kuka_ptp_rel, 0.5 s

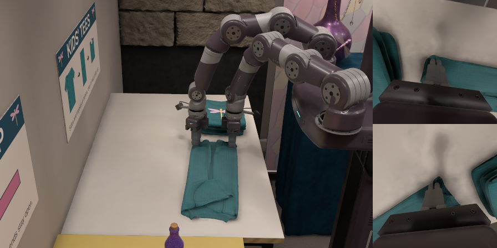R joints 0 63 24 73 0 19 -155, 481 -193 17, -1 0 -100, -42 -91 0, 2. L joints -54 85 -13 82 0 25 54, 339 -190 17, 0 0 -100, 0 100 0, 2. Torso joints 820. Base. Camera 435 1358 967, 5 -87 -49, -100 -6 2

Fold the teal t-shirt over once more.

R: PTP_REL {A1 -0.66, A2 -3.97, A3 0.42, A4 2.93, A5 0.02, A6 0.56, A7 0.64}
R: GRIP(3.7)
L: PTP_REL {A1 1.20, A2 -5.06, A3 0.93, A4 6.32, A5 4.61, A6 -3.77, A7 -5.49}
L: GRIP(2.1)
